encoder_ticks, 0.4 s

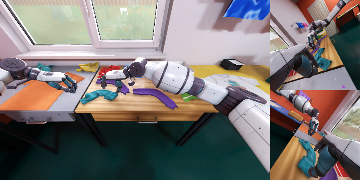R joints 106 30 -73 104 79 -44 -7, 716 161 830, 9 32 -94, 24 91 33, 70, tips 21 12 153, 30 103 154, 6 103 154. L joints 87 76 -51 94 133 -65 -71, 693 406 833, 10 -32 -94, -25 91 -33, 0, tips 20 -52 152, 30 -65 155, 6 -66 154. Torso joints 268. Base. Head 0 42. Camera 265 0 1223, 74 0 -67, 0 -100 0
3255,2388,1217,3235,2951,1548,1973,70,21,12,153,30,103,154,6,103,154,3037,2911,1472,3122,3560,1308,1236,0,20,-52,152,30,-65,155,6,-66,154,268,0,0,2048,2049,2525

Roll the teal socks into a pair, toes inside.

3179,2431,1252,3260,2988,1654,1887,71,22,13,153,30,104,154,6,104,154,3037,2911,1472,3121,3559,1307,1237,0,21,-53,151,30,-63,154,6,-66,154,268,0,0,2048,2049,2525
